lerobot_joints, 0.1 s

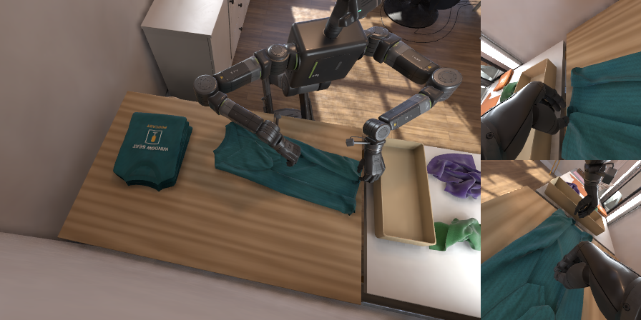R joints 95 77 -90 120 103 -54 -24, 411 -249 77, 1 1 -100, 47 88 1, 0, tips 15 41 124, 21 51 126, 4 49 125, -13 51 122, -27 53 109. L joints 106 22 -103 98 59 -72 84, 559 30 76, 0 0 -100, -100 1 0, 18, tips 15 -31 124, 21 -63 126, 4 -64 125, -12 -64 122, -27 -66 109. Torso joints 210. Base. Camera 805 -544 1070, -39 8 -92, 22 97 -1
{"right_j1.pos": 95.0, "right_j2.pos": 77.3, "right_j3.pos": -89.8, "right_j4.pos": 120.0, "right_j5.pos": 103.0, "right_j6.pos": -53.6, "right_j7.pos": -24.5, "right_grip.pos": 0, "right_thumb_x.pos": 14.9, "right_thumb_y.pos": 40.9, "right_thumb_z.pos": 124.2, "right_index_x.pos": 20.7, "right_index_y.pos": 51.2, "right_index_z.pos": 125.9, "right_middle_x.pos": 3.9, "right_middle_y.pos": 49.4, "right_middle_z.pos": 125.1, "right_ring_x.pos": -12.7, "right_ring_y.pos": 50.7, "right_ring_z.pos": 121.7, "right_little_x.pos": -27.5, "right_little_y.pos": 52.6, "right_little_z.pos": 109.1, "left_j1.pos": 105.9, "left_j2.pos": 22.0, "left_j3.pos": -103.3, "left_j4.pos": 98.1, "left_j5.pos": 59.1, "left_j6.pos": -71.6, "left_j7.pos": 83.8, "left_grip.pos": 18, "left_thumb_x.pos": 14.6, "left_thumb_y.pos": -31.0, "left_thumb_z.pos": 124.5, "left_index_x.pos": 20.9, "left_index_y.pos": -63.5, "left_index_z.pos": 125.5, "left_middle_x.pos": 3.8, "left_middle_y.pos": -63.6, "left_middle_z.pos": 125.4, "left_ring_x.pos": -12.4, "left_ring_y.pos": -64.2, "left_ring_z.pos": 121.9, "left_little_x.pos": -27.1, "left_little_y.pos": -65.9, "left_little_z.pos": 109.3, "t1.pos": 210.1, "forward.pos": 0.0, "left.pos": 0.0, "turn_left.pos": 0.0}

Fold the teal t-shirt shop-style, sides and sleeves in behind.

{"right_j1.pos": 93.6, "right_j2.pos": 81.1, "right_j3.pos": -90.1, "right_j4.pos": 124.1, "right_j5.pos": 101.5, "right_j6.pos": -52.6, "right_j7.pos": -23.7, "right_grip.pos": 0, "right_thumb_x.pos": 14.9, "right_thumb_y.pos": 44.9, "right_thumb_z.pos": 123.3, "right_index_x.pos": 20.7, "right_index_y.pos": 47.1, "right_index_z.pos": 124.9, "right_middle_x.pos": 3.9, "right_middle_y.pos": 48.4, "right_middle_z.pos": 124.9, "right_ring_x.pos": -12.7, "right_ring_y.pos": 50.7, "right_ring_z.pos": 121.7, "right_little_x.pos": -27.0, "right_little_y.pos": 53.2, "right_little_z.pos": 109.1, "left_j1.pos": 105.0, "left_j2.pos": 21.5, "left_j3.pos": -103.4, "left_j4.pos": 96.0, "left_j5.pos": 58.8, "left_j6.pos": -70.1, "left_j7.pos": 82.0, "left_grip.pos": 18, "left_thumb_x.pos": 14.7, "left_thumb_y.pos": -30.7, "left_thumb_z.pos": 124.6, "left_index_x.pos": 20.9, "left_index_y.pos": -63.6, "left_index_z.pos": 125.1, "left_middle_x.pos": 3.9, "left_middle_y.pos": -63.9, "left_middle_z.pos": 125.2, "left_ring_x.pos": -12.4, "left_ring_y.pos": -64.1, "left_ring_z.pos": 122.0, "left_little_x.pos": -27.1, "left_little_y.pos": -65.8, "left_little_z.pos": 109.3, "t1.pos": 210.0, "forward.pos": -0.2, "left.pos": -0.1, "turn_left.pos": 0.0}
